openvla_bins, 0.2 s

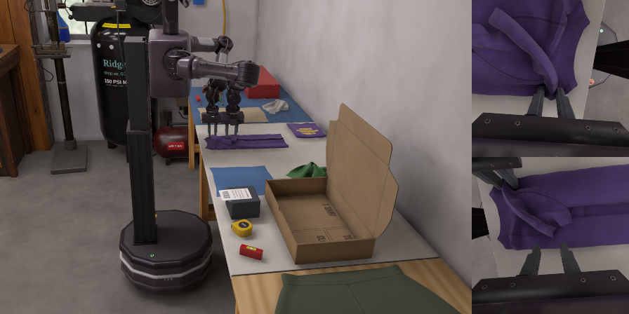R -23 -113 2131, -6 83 55, 98 -4 17, 33. L -125 -117 2258, -2 94 34, -99 4 -16, 20. Base. Camera 902, 4 -90 -43

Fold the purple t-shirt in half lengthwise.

128 129 128 128 128 128 61 128 127 127 128 128 128 93 128 128 128
